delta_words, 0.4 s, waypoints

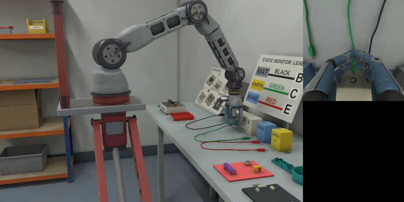R 416 421 1462, 1 100 0, -28 0 96, 0, tips 18 -3 146, 18 6 146, -18 11 145, -18 -10 145. Base. Camera 467, 0 20 98, 100 2 0

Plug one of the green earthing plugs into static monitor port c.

R right 15 up 1 away 3 tipaway 0t500541464i500448445m500449451r500550453 B500500500
